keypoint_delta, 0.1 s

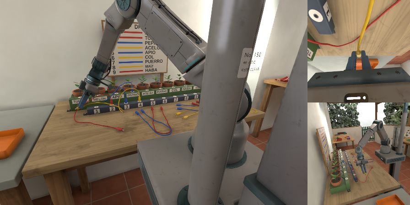R -353 277 664, -47 85 -25, 50 2 -87, 13. Base. Camera 367, 0 36 93, 100 -1 0

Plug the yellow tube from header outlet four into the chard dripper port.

R544478505541517492533516517 B500500500
